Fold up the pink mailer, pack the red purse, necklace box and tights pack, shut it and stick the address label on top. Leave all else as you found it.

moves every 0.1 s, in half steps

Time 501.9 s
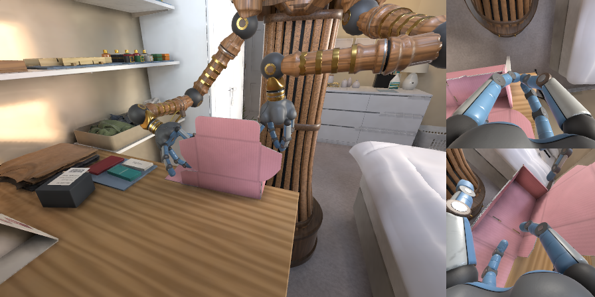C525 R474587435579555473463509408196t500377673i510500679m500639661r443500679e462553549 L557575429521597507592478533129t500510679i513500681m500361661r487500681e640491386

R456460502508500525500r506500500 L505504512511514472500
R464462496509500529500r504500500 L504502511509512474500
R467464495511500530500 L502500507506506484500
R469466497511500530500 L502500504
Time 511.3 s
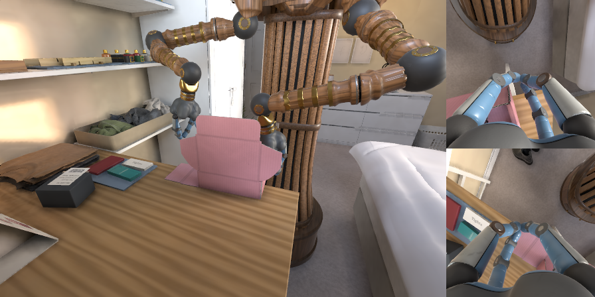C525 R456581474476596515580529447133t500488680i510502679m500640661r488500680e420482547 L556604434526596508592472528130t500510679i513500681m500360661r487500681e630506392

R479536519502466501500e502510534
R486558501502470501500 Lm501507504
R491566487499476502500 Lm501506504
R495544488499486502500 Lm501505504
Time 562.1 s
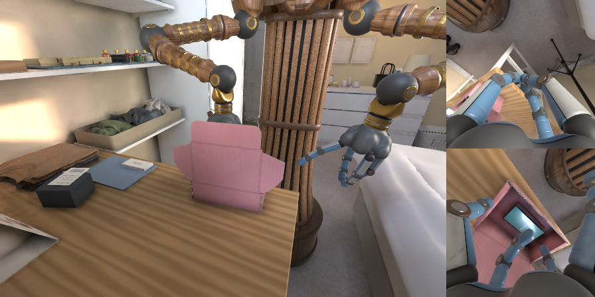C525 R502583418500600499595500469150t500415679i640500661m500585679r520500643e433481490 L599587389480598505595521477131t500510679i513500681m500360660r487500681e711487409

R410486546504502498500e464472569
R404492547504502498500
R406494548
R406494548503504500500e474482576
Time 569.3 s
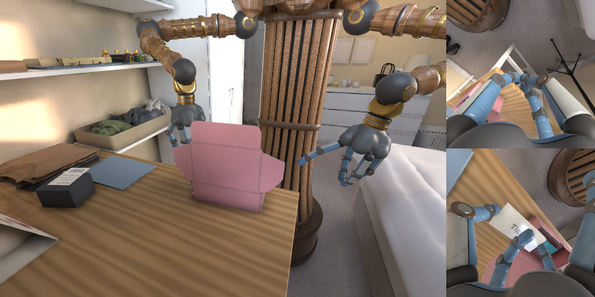C525 R475580431501600503594500467124t500432678i640500661m500575680r520500643e423474513 L599587389480598505595520477131t500510679i513500681m500360660r487500681e710487409

R594500452497498500500e529520414
R594500452497498500500e534524415
R596502453497498500500e540520411
R596506453497496500500e545520412
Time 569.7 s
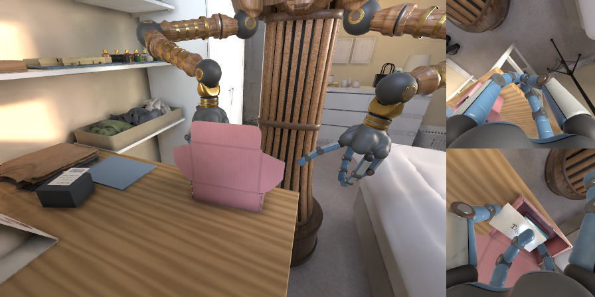C525 R496580420500600501595500468124t500432678i640500661m500575680r520500643e430478494 L599587389480598505595520477131t500510679i513500681m500360660r487500681e710487409

R593514454e548526417
R583520458e550534427
R551514478e532524457
R517504496e509506487
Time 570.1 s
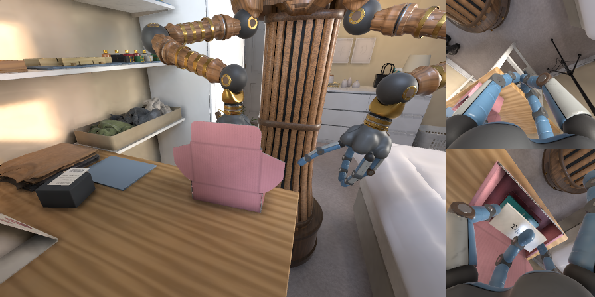C525 R513584411500600501595501469124t500432678i640500661m499575680r520500643e439483479 L600587389480598505595520477131t500510679i513500681m500360660r487500681e710487409

hold
hold
R497498503498500499500
hold
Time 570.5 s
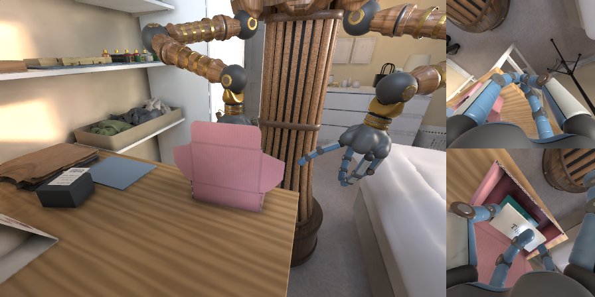C525 R512584412500600500595500469124t500432678i640500661m499575680r520500643e439483479 L599586389480598505595520477131t500510679i513500681m500360660r487500681e711487409

R500518500
R500552500
R499568502
R497556500
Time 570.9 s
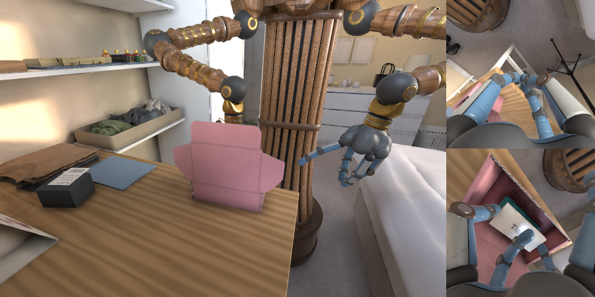C525 R512591411500600500595500469124t500432678i640500661m499575680r520500643e441489479 L600587389480598505595520477131t500510679i513500681m500360660r487500681e711487409

R497542503e510520495
R500530503e510516495
R500520503e507516498
Re504508498
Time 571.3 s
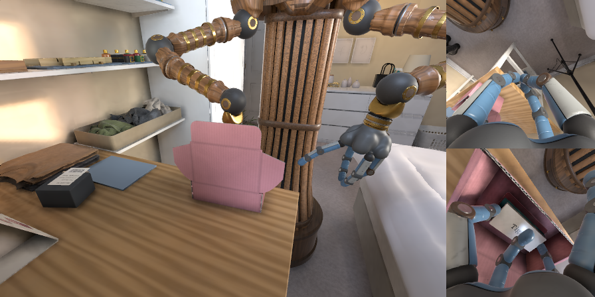C525 R512601411500600500595500469124t500432678i640500661m499575680r520500643e442493479 L599587389480598505595520477131t500510679i513500681m500360660r487500681e711487409

hold
hold
hold
hold
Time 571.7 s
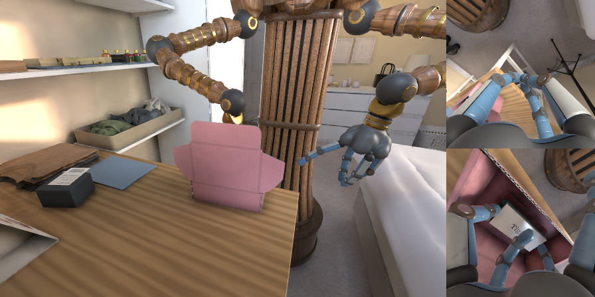C525 R512601411500600500595500469124t500432678i640500661m499575680r520500643e442493479 L599587389480598505595521477131t500510679i513500681m500360660r487500681e711487409

R499498502
R497500503
hold
hold
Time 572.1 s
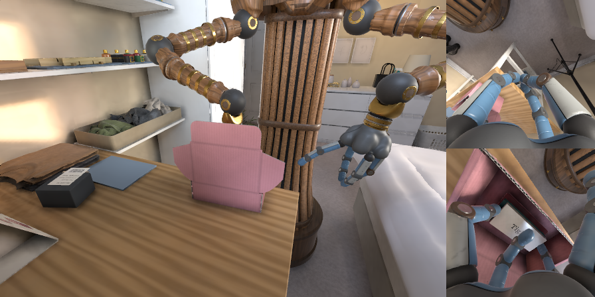C525 R512601411500600500595500469124t500432678i640500661m499575680r520500643e442493479 L599587389480598505595521477131t500510679i513500681m500360660r487500681e711487409

hold
Rt500478500m500513500
Rt500473498m500516499
Rt500473497m500518498
Rt500493499m500506499
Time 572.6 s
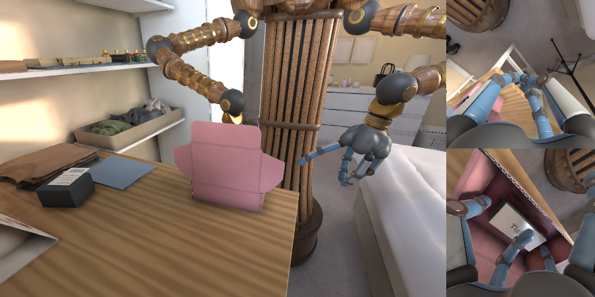C525 R512601411500600500595500469163t500407677i640500661m499589680r520500643e442493479 L599587389480598505595520477131t500510679i513500681m500360660r487500681e711487409

Rt500506502m500497500
Rt500510503m501494500
hold
hold
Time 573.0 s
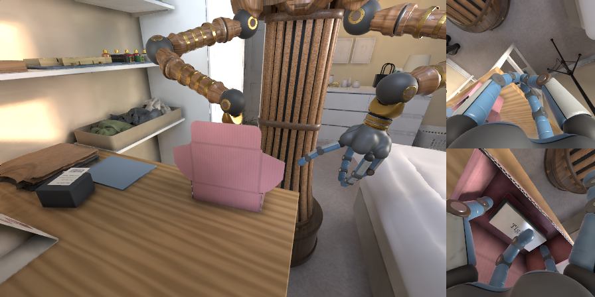C525 R512601411500600500595500469152t500414679i640500661m500586679r520500643e442493479 L599587389480598505595520477131t500510679i513500681m500360660r487500681e711487409

Rt500501500
hold
hold
R499474504
R498450509
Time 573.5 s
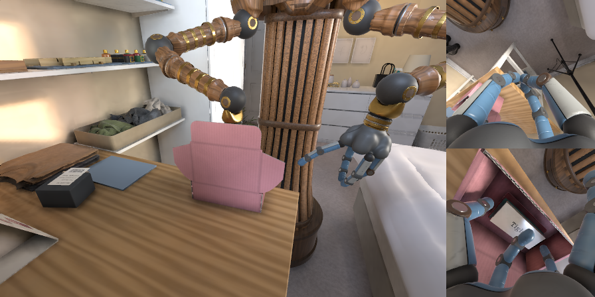C525 R512597412500600500595500469151t500415679i640500661m500585679r520500643e441492479 L599587389480598505595521477131t500510679i513500681m500360660r487500681e711487409

R494440513
R489438519e482462511
R485434524e480458517
R482438527e479460521
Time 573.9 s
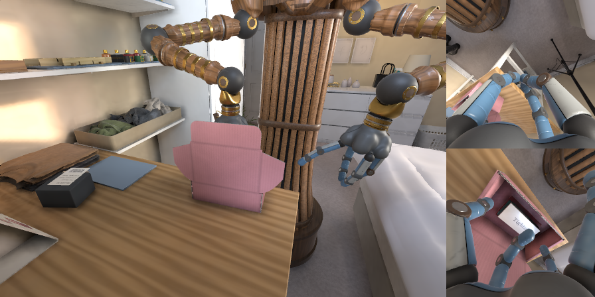C525 R509584416500600499595500469151t500415679i640500661m500585679r520500643e437483483 L599586389480598505595521477131t500510679i513500681m500360660r487500681e711487409

R487462518
R496488507
hold
hold
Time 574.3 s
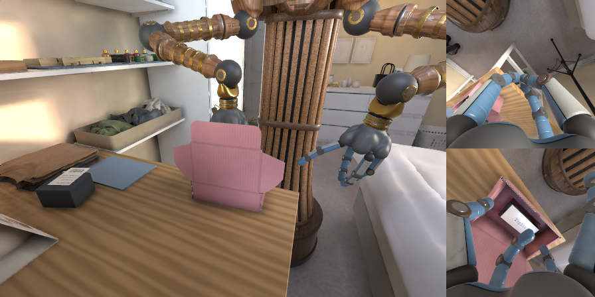C525 R509581417500600500595500469151t500415679i640500661m500585679r520500643e435480485 L599587389480598505595520477131t500510679i513500681m500360660r487500681e711487409

Rt500518500m500509500r495500509
Rt500524502i487500509m500518497r489500513
Rt500509505i484500510m500518496r489500512
Rt500509505i484500510m500517495r490500511
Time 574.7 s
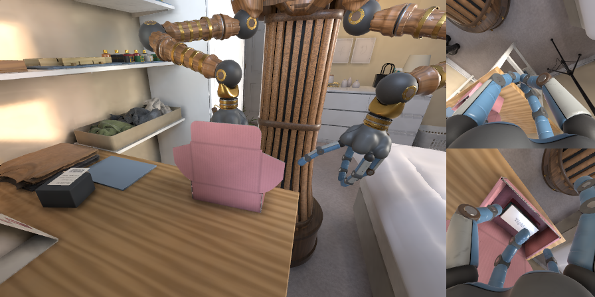C525 R509581417500600500595500469151t500432683i627500669m500603676r510500655e435480485 L599587389480598505595520477131t500510679i513500681m500360660r487500681e711487409

Rt500510504i483500508m500517494
Rt500510504i483500508m500517494r496500506
Rt500510503i484500507m500517492r496500505
Rt500514501i486500506m500514493r497500505
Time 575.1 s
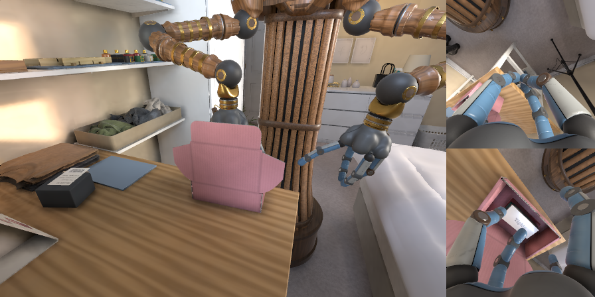C525 R509581417500600500595500469158t500446688i608500678m500623669r504500664e435480485 L599587389480598505595520477131t500510679i513500681m500360660r487500681e711487409

Rt500519499i486500505m500511495r497500505
Rt500520498i486500505m500507497r497500505
Rt500520496i486500504m500506497r496500505
Rt500521495i487500504m500506497r495500505
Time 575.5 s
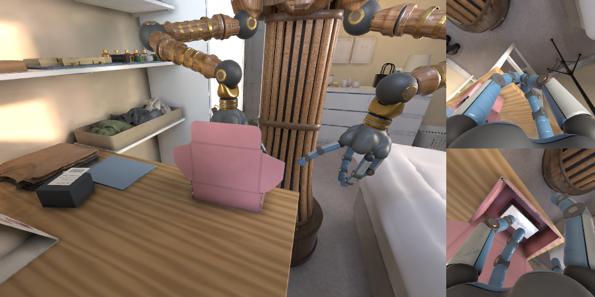C525 R509581417500600500595500469142t500473685i591500684m500634664r500500670e435480485 L599587389480598505595520477131t500510679i513500681m500360660r487500681e711487409

R496498507500502500500t500521493i486500503m500506497r495500504 L497498500
R480500523502514504500i486500502m500505497r495500504 L494500489
R465500541505528507500i486500502r496500504 L489502480502502501500
R457502550505534507500i487500502m500502499 L485504474
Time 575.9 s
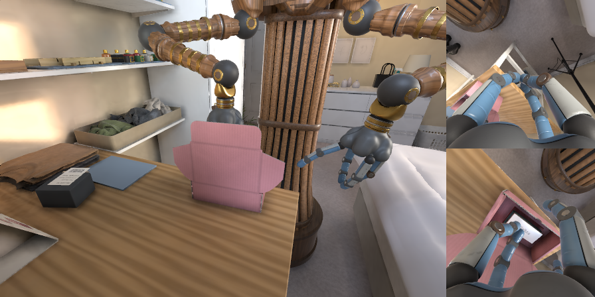C525 R503581423497600502590503456132t500487680i574500687m500638661r496502674e433480488 L598587386480598506595521477131t500510679i513500681m500360660r487500681e709487407

R457502550505534507500i488500502r495498504 L484502473499502502500
R461500548505534507500i487500501r494498505e486494528 L485502474499502502500
R466500545506534508500i486500501e488494524 L487502473500502503500
R468502543506534508500i486500500e490502523 L487504473500502503500
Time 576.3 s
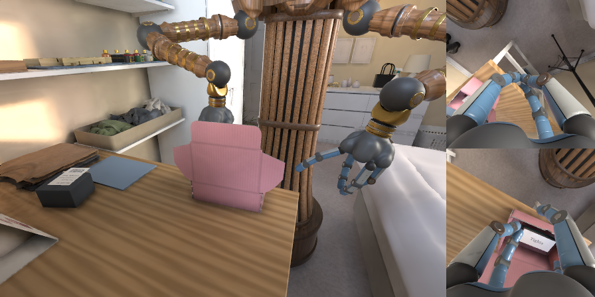C525 R495581433493600507575510435134t500487680i558500689m500640660r493502677e429479497 L594588379478597506594523475131t500510679i513500681m500360660r487500681e705489405

R472502542508534507500i486500499e490504523 L487504473499502502500
R474500539508534507500i486500498 L485502474499502502500
R478502534509534508500i487500498 L485502474500502503500
R492502528511532509500i488500499 L487502473500502503500e475506486
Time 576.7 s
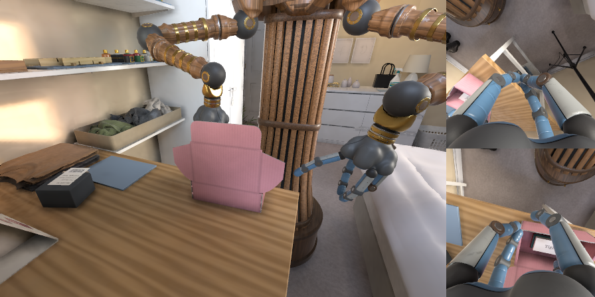C525 R490582441491598515555517418134t500487680i542500687m500640660r493502678e427480502 L591589373477597507593524474131t500510679i513500681m500360660r487500681e702490403

R506502521515528510500i489500499 L487504473e473504485
R518502513521526510500i488500498 L487504473499502502500e475504486
R526502507525524511500i487500497 L487504473
R530502502525524511500i487500497 L487502473499502502500
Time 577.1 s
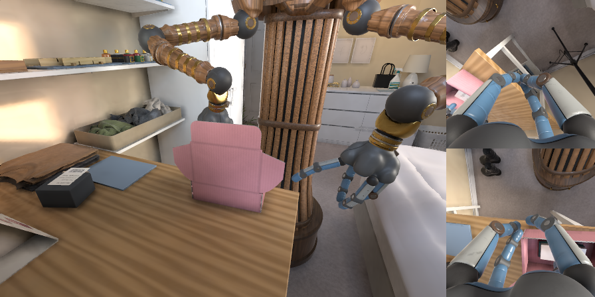C525 R494583444488594532536534413134t500487680i527500685m500640660r493502678e431482493 L588590367476597508593525472131t500510679i513500681m500360660r487500681e697491401

R531504501525524511500i487500496 L485502474499502502500
R531504498523524510500i487500496 L481500479499502502500
R528504498522522508500i489500496 L480500483
R517510502515514505500 L475500489
